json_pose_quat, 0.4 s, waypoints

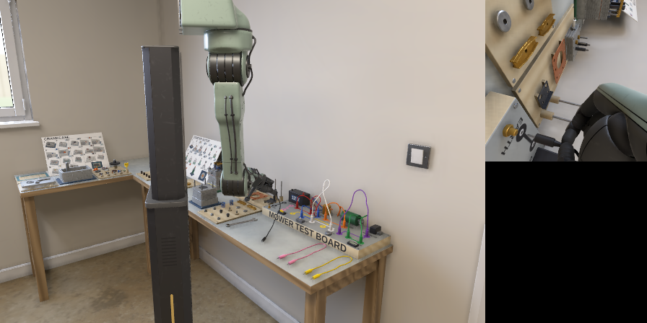R 387 554 99, 85 10 -52, -12 99 0, 0, tips 23 47 129, 25 63 131, 8 54 76, -14 52 67. Base. Camera -58 -1091 671, 16 96 -23, 99 -16 0
{"arm": {"position": [0.387, 0.554, 0.099], "rotation": [0.491, -0.052, 0.869, 0.028], "gripper": 0.000, "thumb": [0.023, 0.047, 0.129], "index": [0.025, 0.063, 0.131], "middle": [0.008, 0.054, 0.076], "ring": [-0.014, 0.052, 0.067]}, "base": [0.000, 0.000, 0.000]}

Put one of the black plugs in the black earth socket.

{"arm": {"position": [0.387, 0.553, 0.099], "rotation": [0.490, -0.053, 0.870, 0.028], "thumb": [0.024, 0.059, 0.122], "index": [0.028, 0.050, 0.123], "middle": [0.008, 0.055, 0.073], "ring": [-0.014, 0.053, 0.065]}}
